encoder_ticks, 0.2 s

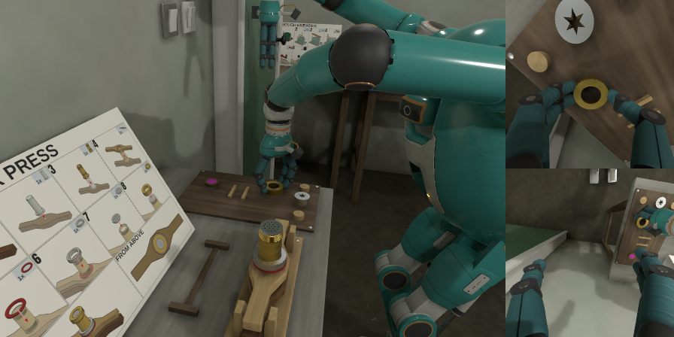R joints 123 62 -76 85 -70 102 143, 524 -174 295, 0 0 -100, 0 100 0, 126, tips 0 -75 146, 12 74 147, -12 74 147. L joints 115 42 -103 94 -80 63 111, 491 53 18, 0 -1 -100, 78 62 -1, 44, tips 0 34 145, 12 -27 147, -12 -27 147. Torso joints 433. Camera 518 863 473, 3 -89 -45, -100 -5 2
3450,2748,1185,3011,1248,3211,3671,126,0,-75,146,12,74,147,-12,74,147,3352,2525,873,3118,1133,2759,3306,44,0,34,145,12,-27,147,-12,-27,147,433

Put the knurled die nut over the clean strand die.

3450,2748,1185,3011,1248,3211,3672,126,0,-75,146,12,74,147,-12,74,147,3352,2525,873,3118,1133,2759,3306,28,0,22,143,12,-19,145,-12,-20,145,433
